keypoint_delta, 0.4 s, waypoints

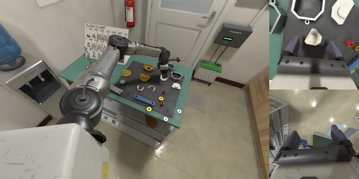R 357 376 -369, 0 100 0, 12 0 -99, 94. L 240 597 622, 29 96 -6, -20 0 -98, 81. Base. Head 83 53. Camera 676, 0 80 61, 100 0 0

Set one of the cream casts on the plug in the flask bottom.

R500500500 L499552500503499501499499502 E500500
